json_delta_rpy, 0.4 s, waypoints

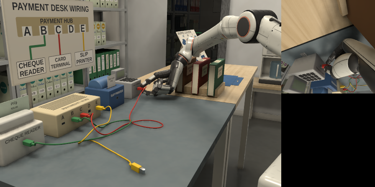R 838 -186 916, 64 75 -16, -28 3 -96, 0, tips 20 63 175, 22 90 177, 9 64 89, -15 61 79, -31 59 72. Base. Camera 21 728 1223, 65 -71 -27, -74 -68 0

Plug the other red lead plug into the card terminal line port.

{"arm": {"position": {"x": 11.1, "y": 3.7, "z": 0.0}, "rotation": {"roll": -1.4, "pitch": 0.3, "yaw": -0.3}, "thumb": {"thumb_x": 7.3, "thumb_y": 27.3, "thumb_z": -12.6}, "index": {"index_x": 5.1, "index_y": -30.1, "index_z": -11.0}, "middle": {"middle_x": -0.1, "middle_y": -0.3, "middle_z": 0.5}, "ring": {"ring_x": 0.5, "ring_y": 0.0, "ring_z": 0.0}, "little": {"little_x": 0.8, "little_y": 0.0, "little_z": 0.0}}, "base": {"forward": 0.1, "left": 0.0, "turn_left": 0.0}}
